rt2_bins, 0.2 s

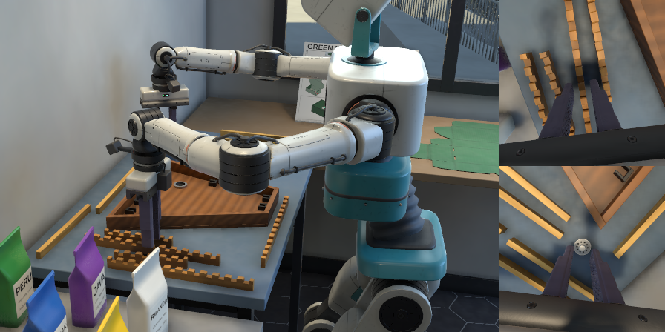R 600 -230 907, 0 0 -100, 89 45 0, 26. L 492 275 890, 0 0 -100, -11 -99 0, 26. Base. Camera 91 1547 1617, 14 -91 -39, -99 -16 2

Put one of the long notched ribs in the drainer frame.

0 128 128 128 128 128 128 202 128 127 118 128 128 128 202 128 128 128
